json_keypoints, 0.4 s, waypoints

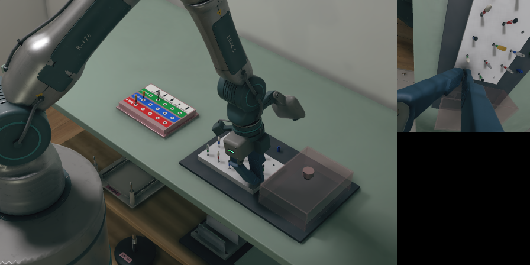R 446 -271 40, 10 -15 -98, 99 -7 11, 4. Camera -487 -834 1081, 60 47 -64, 62 -78 1
{"arm": {"points": [434.1, -253.3, 158.2, 433.9, -270.4, 38.9, 457.7, -272.0, 41.5]}}

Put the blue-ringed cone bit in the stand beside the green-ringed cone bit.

{"arm": {"points": [434.0, -251.7, 203.3, 436.0, -269.1, 84.2, 455.9, -270.4, 86.4]}}
